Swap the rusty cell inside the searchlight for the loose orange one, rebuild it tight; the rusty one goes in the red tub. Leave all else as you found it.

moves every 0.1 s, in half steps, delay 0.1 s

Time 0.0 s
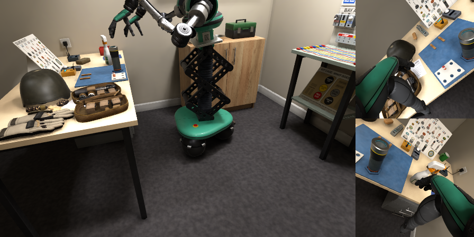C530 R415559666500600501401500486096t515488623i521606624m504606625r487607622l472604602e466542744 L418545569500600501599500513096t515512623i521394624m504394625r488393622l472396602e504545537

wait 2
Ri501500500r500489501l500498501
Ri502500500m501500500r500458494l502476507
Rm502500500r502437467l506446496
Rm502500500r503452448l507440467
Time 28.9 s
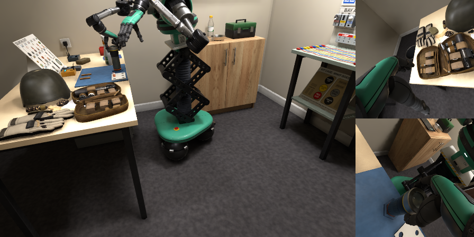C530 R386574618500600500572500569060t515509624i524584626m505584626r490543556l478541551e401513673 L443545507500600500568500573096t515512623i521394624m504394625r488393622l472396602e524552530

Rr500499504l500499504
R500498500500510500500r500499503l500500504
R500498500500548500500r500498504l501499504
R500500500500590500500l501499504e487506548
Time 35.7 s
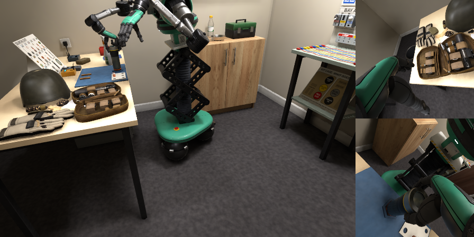C530 R386575618501600499577500564052t515512624i524580625m506579625r490542556l478542551e401512673 L443545507500600500569500573096t515512623i521394624m504394625r488393622l472396602e524552530

R499484502
R499480502
R500484500
R500486500
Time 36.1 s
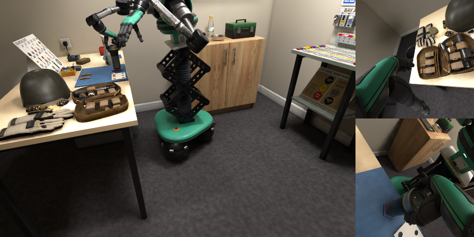C530 R386573618500600499572500569052t515512625i524580625m506579625r490542556l478542551e401511673 L443545507500600500568500573096t515512623i521394624m504394625r488393622l472396602e524552530

hold
hold
hold
R502482501
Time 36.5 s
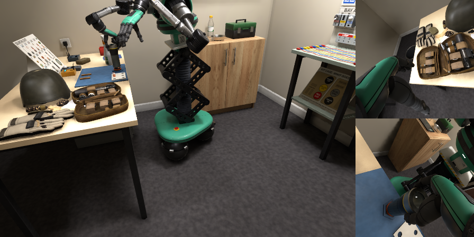C530 R386572618500600500573500569052t515512625i524580625m506579625r490542556l478542551e401511673 L443545507500600500568500573096t515512623i521394624m504394625r488393622l472396602e524552530

R503466500
R503448500e500474500
R502440501e503460497
R500436500e508446497
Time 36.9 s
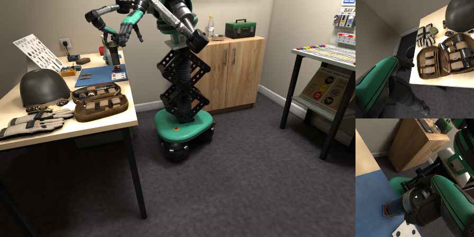C530 R386565618500600500573500569052t515512625i524580625m506579625r490542556l478542551e401506673 L443545507500600500568500573096t515512623i521394624m504394625r488393622l472396602e524552530

R500436500e512442495
R503438500e514444491
R502440501500506500500e515444495
R499452502500540500500e506466511
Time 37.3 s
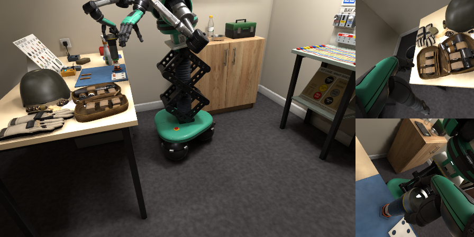C530 R386553618500600500573500569052t515512625i524580625m506579625r490542556l478542551e404495672 L443545507500600500568500573096t515512623i521394624m504394625r488393622l472396602e524552530

R492460503500578500500e494484534
R478466510498602499500e482496556
R466472518498608499500e479508575
R456482523498608499500t502519498i499491499m500492499r500501500e477522589
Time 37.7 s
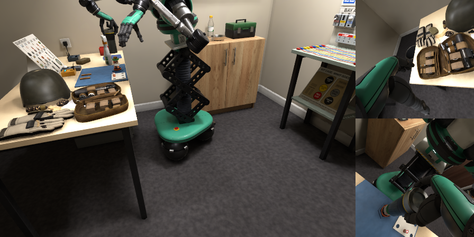C530 R383546619499600500597501522052t515512625i524579625m506579625r490542556l478542551e402494682 L443545507500600500569500573096t515512623i521394624m504394625r488393622l472396602e524552530

R448490526500604497500e485522593
R427496534498592499500e491514574
R406496543498576499500e495520551
R393494549500568500500
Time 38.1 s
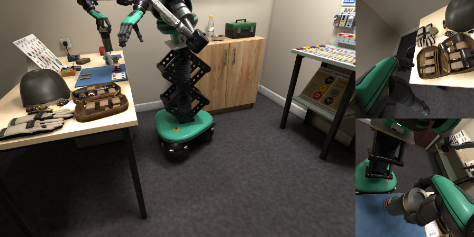C530 R371545625500600500590500456052t515512625i524580625m506580626r490543556l478542551e400497696 L443545507500600500568500573096t515512623i521394624m504394625r488393622l472396602e524551530

R391500551500566500500
R390498550499566502500
R395506549499564502500
R411534541499564502500
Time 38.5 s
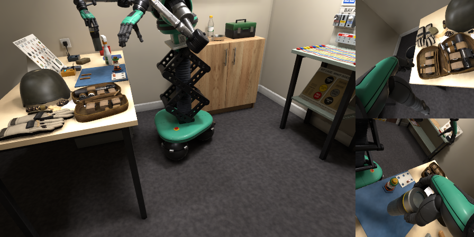C530 R349545635501600500561499421052t515512625i523580625m506580626r490543556l478542551e399502698 L443545507500600500568500573096t515512623i521394624m504394625r488393622l472396602e524552530

R433570531502564501500
R461598517502566501500
R486608507502564501500
R502606501499564502500
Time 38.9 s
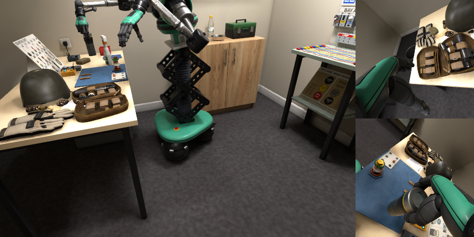C530 R337561640501600501520500402053t515512625i523580625m506580626r490543556l478542551e399508708 L443545507500600500569500573096t515512623i521394624m504394625r488393622l472396602e524552530

R504596498499558502500e512514556
R504576498499538502500
R503552497
R501526498
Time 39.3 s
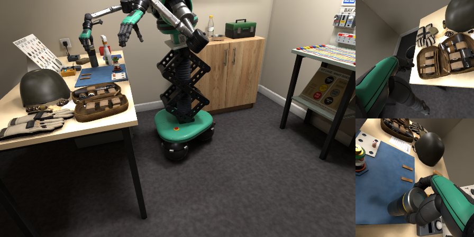C530 R337579640501600500487500401052t515512625i523580625m506580626r490543556l478542551e400512715 L443545507500600500568500573096t515512623i521394624m504394625r488393622l472396602e524552530

R501508498499500502500
hold
hold
R500502500
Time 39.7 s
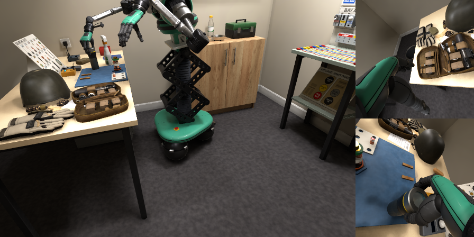C530 R337581640500600500487500401052t516512625i524580625m507580626r490543556l478542551e400513715 L444545507500600500569500573096t515512623i521394624m504394625r488393622l472396602e524552530

R500504500t500511499i500494500m500495499
R500502500t500502500i500499500m500499500
R500498500t500499500i500501500m500501500
R499498502500498500500t500499500i500501500m500501500
Rt500498500i500502500m500502500
